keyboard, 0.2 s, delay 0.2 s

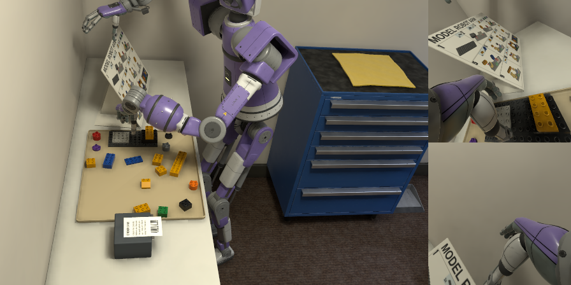R -356 784 1610, -35 92 -19, -82 -39 -42, 96, tips 15 -12 123, 21 106 124, 4 106 125, -13 107 122. L -220 1061 1403, 1 100 0, 51 -1 -86, 72, tips 15 -3 124, 24 -90 125, 7 -90 126, -10 -40 66. Base. Camera 1990, 7 62 78, 99 -11 0

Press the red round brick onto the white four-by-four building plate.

L> a28 f1 s4 q8 x1
